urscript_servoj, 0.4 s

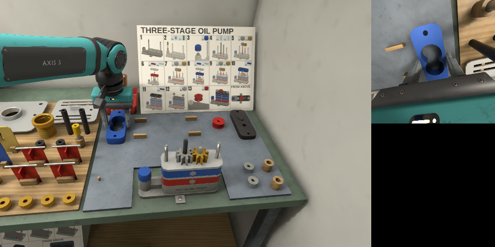R joints -22 2 107 0 71 -30, 617 225 25, 0 0 -100, -78 62 0, 56. Camera 337 -333 512, 57 53 -63, 71 -70 5
servoj([-0.3835, 0.0301, 1.8680, 0.0011, 1.2404, -0.5156])
rq_move(126)

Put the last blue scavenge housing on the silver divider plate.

servoj([-0.3802, 0.0204, 1.8398, 0.0014, 1.2795, -0.5016])
rq_move(150)
